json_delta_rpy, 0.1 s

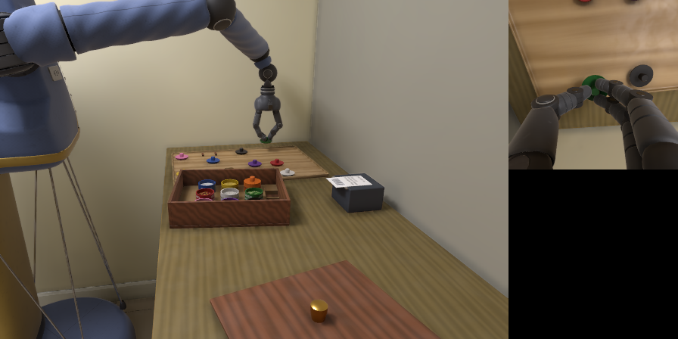R 902 167 80, 0 0 -100, -97 25 0, 4, tips 0 -14 176, 15 12 177, -15 12 177. Base. Camera 386 -1275 475, 29 90 -34, 95 -30 1

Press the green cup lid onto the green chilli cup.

{"arm": {"position": {"x": -6.4, "y": -14.6, "z": 13.2}, "grip": 0.00}}
